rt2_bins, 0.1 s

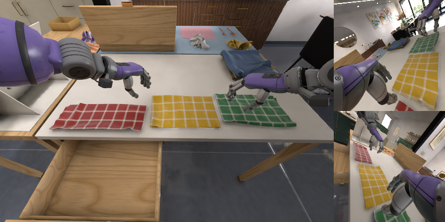R 486 -248 932, 9 16 -98, 70 70 17, 43, tips 15 18 124, 21 75 125, 4 76 126, -13 76 121. L 552 95 933, 12 -17 -98, -75 63 -20, 42, tips 15 -18 124, 21 -76 125, 4 -75 125, -13 -76 122. Base. Head 0 50. Camera 179 0 1253, 64 0 -77, 0 -100 0

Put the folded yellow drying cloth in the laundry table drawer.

0 128 129 128 128 128 130 142 128 128 128 128 128 128 128 128 128 128 128 128 129 127 128 129 128 126 142 128 128 128 128 128 128 128 128 128 128 128 128 128 128 128 128 128
